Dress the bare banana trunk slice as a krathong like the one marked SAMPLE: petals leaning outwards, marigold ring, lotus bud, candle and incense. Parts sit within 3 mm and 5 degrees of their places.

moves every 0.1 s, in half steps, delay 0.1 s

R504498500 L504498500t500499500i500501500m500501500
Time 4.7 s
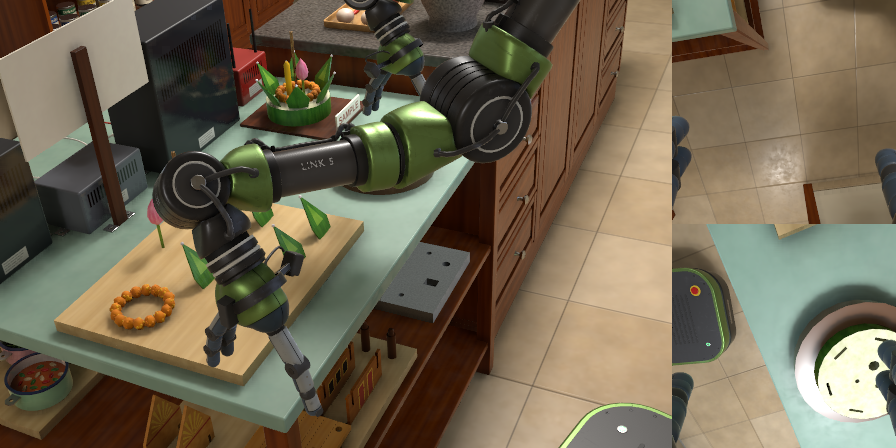C533 R517678610500600500424500565126t500425646i512574647m488574647e585599603 L465672435500600500576500435126t500575645i512426647m488426647e532614480

L502500497496492507500t500491500i500509500m500509500
L503502490489482519500t500488500i500512500m500512500
L506502478481464537500t500489500i500511500m500511500
L514498469472446556500t500489500i500511500m500511500
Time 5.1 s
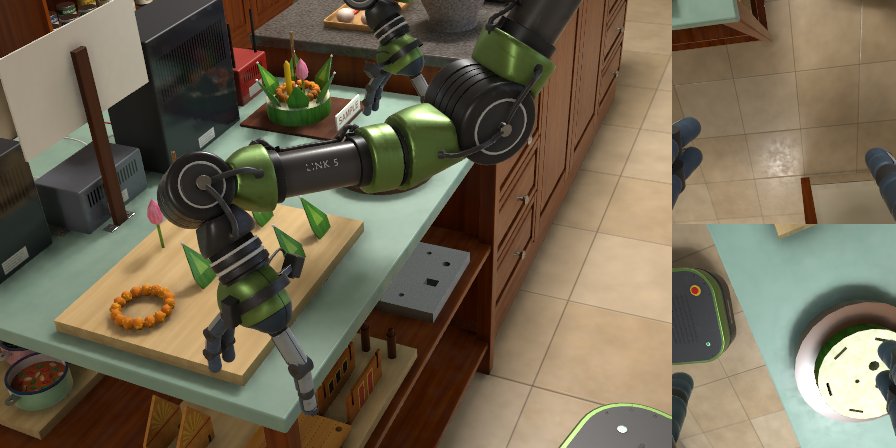C533 R517678610500600500424500565126t500425646i512574647m488574647e585598603 L465672434495600496580502440113t500566646i512436647m488436647e533615481

L523484460468430571500t500489500i500511500m500511500
L538470459468420579500t500489500i500511500m500511500
L553452461471414582500t500489500i500511500m500511500
L568438466475412583500t500489500i500511500m500511500
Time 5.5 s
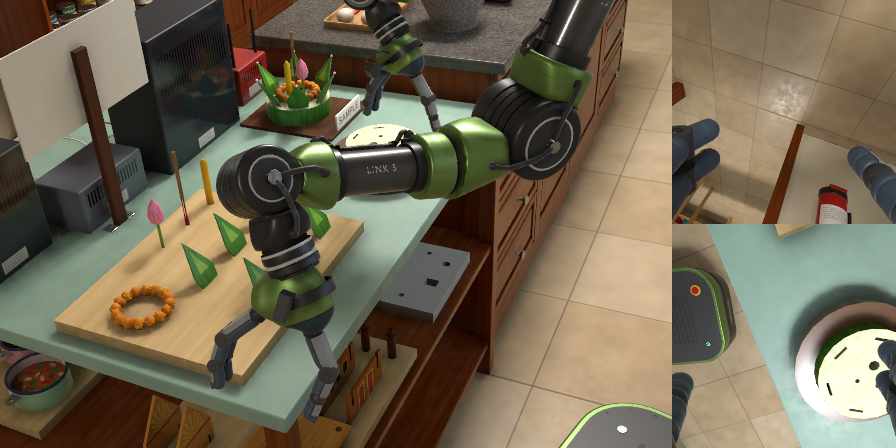C533 R517678610500600500424500565126t500425646i512574647m488574647e585598603 L468670427463588471591529472088t500553646i512448647m488448647e548624485

L579430472480416578500t500489500i500511500m500511500
L585426480484422572500t500499500i500501500m500501500
L579434488489436558500t500489498i500508499m500508499
L566446494494450545500t500496500i500504500m500504500
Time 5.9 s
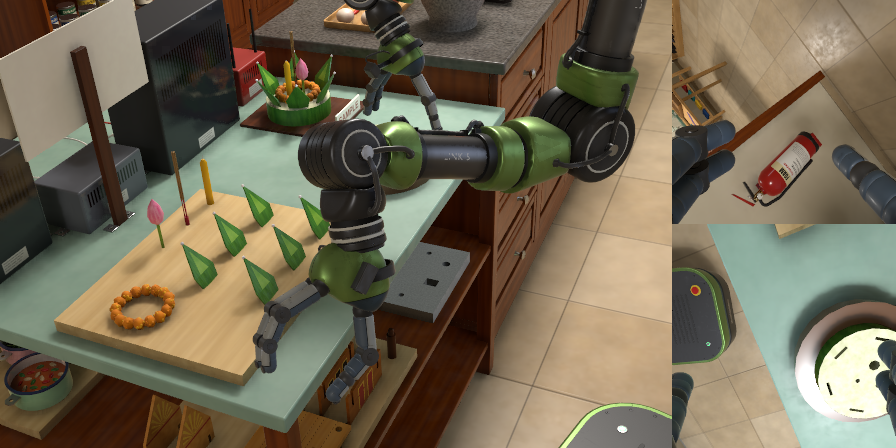C533 R517678610500600500424500565126t500425646i512574647m488574647e585598603 L480658422450563440575566508070t500544646i512457647m488457647e566631493

L546464497496468530500t500489499i500509499m500509499
Lt500477495i500519497m500519497
Lt500501500i500501500m500501500
L505496499i500496501m500496501
